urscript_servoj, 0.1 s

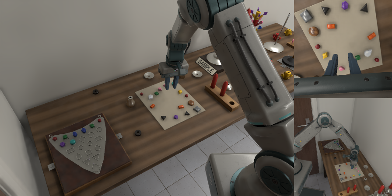R joints 54 46 -22 99 26 40 -16, 241 -498 77, 1 0 -100, 96 27 1, 24. Torso joints 518. Base. Camera 381 229 746, -4 -70 -71, -100 3 2
servoj([0.9484, 0.7976, -0.3850, 1.7365, 0.4532, 0.6961, -0.2803])
rq_move(199)
set_torso([0.518])
set_base([0.000, 0.000, 0.0000])

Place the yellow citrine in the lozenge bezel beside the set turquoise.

servoj([1.0370, 0.8445, -0.3738, 1.6944, 0.4622, 0.6904, -0.3377])
set_base([0.000, 0.000, -0.0002])
